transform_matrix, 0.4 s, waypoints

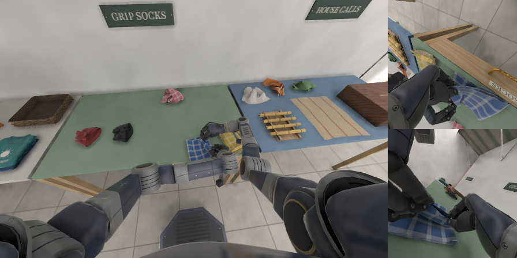R 537 -120 843, 4 61 -79, 7 79 61, 0, tips 14 38 125, 21 50 126, 3 52 126, -12 47 121, -28 49 109. L 433 -149 846, 69 48 -54, -11 81 58, 0, tips 15 -40 126, 21 -52 126, 4 -54 127, -12 -47 122, -28 -48 109. Base. Camera 109 -10 1492, 61 -7 -79, -12 -99 0
right matrix: -0.997 0.067 0.043 0.537 0.080 0.789 0.609 -0.120 0.007 0.610 -0.792 0.843; gripper: 0.000; thumb: 0.014 0.038 0.125; index: 0.021 0.050 0.126; middle: 0.003 0.052 0.126; ring: -0.012 0.047 0.121; little: -0.028 0.049 0.109
left matrix: -0.715 -0.115 0.689 0.433 0.337 0.808 0.484 -0.149 -0.612 0.578 -0.539 0.846; gripper: 0.000; thumb: 0.015 -0.040 0.126; index: 0.021 -0.052 0.126; middle: 0.004 -0.054 0.127; ring: -0.012 -0.047 0.122; little: -0.028 -0.048 0.109
base: 0.000 0.000 0.000

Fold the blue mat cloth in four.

right matrix: -0.996 0.066 0.056 0.540 0.087 0.763 0.640 -0.129 0.000 0.643 -0.766 0.833; thumb: 0.019 0.073 0.107; index: 0.019 0.030 0.116; middle: 0.005 0.042 0.120
left matrix: -0.718 -0.099 0.689 0.431 0.374 0.780 0.502 -0.161 -0.587 0.618 -0.523 0.834; thumb: 0.019 -0.077 0.107; index: 0.019 -0.030 0.116; middle: 0.005 -0.041 0.120
